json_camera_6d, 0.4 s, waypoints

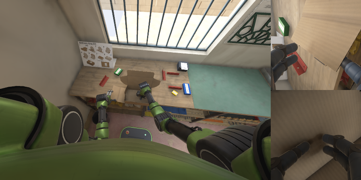R 49 65 1012, -37 26 89, -81 -56 -18, 22, tips 0 -19 144, 12 19 147, -12 19 146. L -254 56 952, 7 -35 93, -8 93 35, 65, tips 0 42 145, 12 -40 146, -12 -40 146. Base. Camera 949, 0 -47 -88
{"right": {"position": [0.049, 0.065, 1.012], "rotation": [-0.450, 0.788, -0.419, -0.812, -0.557, -0.175], "gripper": 0.022, "thumb": [0.000, -0.019, 0.144], "index": [0.012, 0.019, 0.147], "middle": [-0.012, 0.019, 0.146]}, "left": {"position": [-0.254, 0.056, 0.952], "rotation": [0.994, 0.098, -0.037, -0.078, 0.932, 0.354], "gripper": 0.065, "thumb": [0.000, 0.042, 0.145], "index": [0.012, -0.040, 0.146], "middle": [-0.012, -0.040, 0.146]}, "base": [0.000, 0.000, 0.000]}

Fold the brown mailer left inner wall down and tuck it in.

{"right": {"position": [0.050, 0.075, 1.023], "rotation": [-0.452, 0.784, -0.425, -0.808, -0.562, -0.176], "gripper": 0.053, "thumb": [0.000, -0.051, 0.148], "index": [0.012, 0.020, 0.147], "middle": [-0.012, 0.020, 0.146]}, "left": {"position": [-0.218, 0.026, 0.902], "rotation": [0.997, 0.080, 0.012, -0.078, 0.917, 0.391], "gripper": 0.064, "thumb": [0.000, 0.040, 0.145], "index": [0.012, -0.040, 0.146], "middle": [-0.012, -0.040, 0.146]}, "base": [0.000, 0.000, 0.000]}
